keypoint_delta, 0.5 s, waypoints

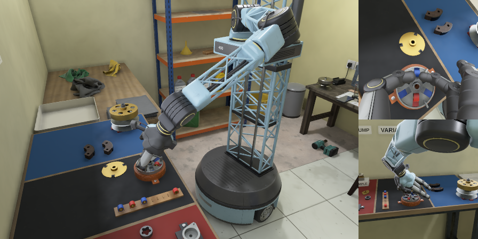R -149 563 749, -51 83 24, 19 -16 97, 7, tips 0 -18 158, 30 101 173, 0 12 160, -30 106 172. Camera 616, -1 47 88, 100 2 0

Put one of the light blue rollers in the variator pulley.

R499495505510506498507509486t500503499i500500500m500495497r500504497
